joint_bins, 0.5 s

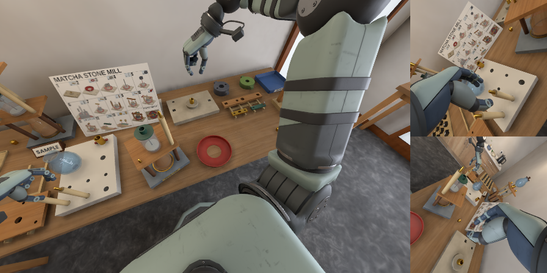R joints 153 16 -18 77 -69 -56 -32, 494 -234 362, 0 0 -100, 28 96 0, 10, tips 13 23 105, 13 55 105, 5 36 62, -8 34 55. L joints 149 80 49 122 64 -6 -70, 437 319 207, 0 0 -100, -91 41 0, 40, tips 12 -13 104, 20 -66 105, 5 -66 105, -9 -34 56. Torso joints 689. Base. Head -32 57. Camera 113 -36 628, 46 -28 -84, -52 -85 0

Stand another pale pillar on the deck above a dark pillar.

128 128 128 128 128 128 128 30 128 128 128 128 128 128 128 128 128 128 128 128 121 133 122 132 121 138 125 104 128 125 128 128 130 128 128 130 128 128 128 128 128 128 128 128 128 128
